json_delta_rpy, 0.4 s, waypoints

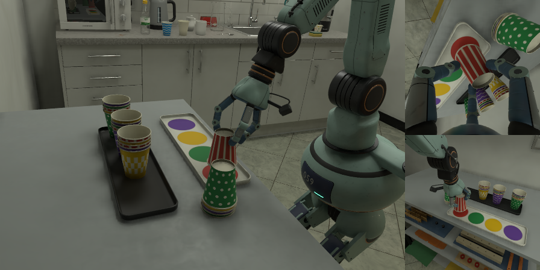R 397 46 957, 40 5 -91, 91 11 41, 56, tips 0 -34 146, 33 18 146, -31 17 146. Base. Camera 756 667 1306, -37 -82 -44, -92 38 7

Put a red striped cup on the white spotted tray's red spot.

{"arm": {"position": {"x": -0.5, "y": -0.1, "z": -8.4}, "rotation": {"roll": 0.0, "pitch": 0.0, "yaw": -0.3}, "grip": 0.37, "index": {"index_x": -2.1, "index_y": -0.6, "index_z": -0.7}, "middle": {"middle_x": 2.0, "middle_y": -0.3, "middle_z": -0.5}}, "base": {"forward": -0.1, "left": -0.1, "turn_left": 0.0}}
